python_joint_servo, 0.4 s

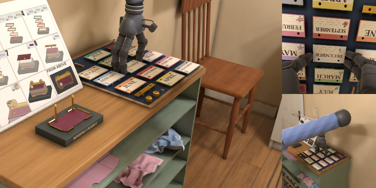R joints 118 43 -126 117 -67 10 81, 682 -263 829, 0 1 -100, 19 98 1, 98, tips 0 -61 177, 15 60 178, -15 59 178. Torso joints 561. Camera 264 880 1346, 27 -84 -46, -94 -34 7
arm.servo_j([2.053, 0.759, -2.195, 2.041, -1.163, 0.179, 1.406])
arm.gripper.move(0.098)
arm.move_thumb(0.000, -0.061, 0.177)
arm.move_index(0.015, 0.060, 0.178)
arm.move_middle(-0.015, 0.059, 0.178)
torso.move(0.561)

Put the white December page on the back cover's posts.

arm.servo_j([2.063, 0.757, -2.189, 2.043, -1.175, 0.189, 1.410])
arm.gripper.move(0.081)
arm.move_thumb(0.000, -0.052, 0.177)
arm.move_index(0.015, 0.051, 0.178)
arm.move_middle(-0.015, 0.051, 0.178)
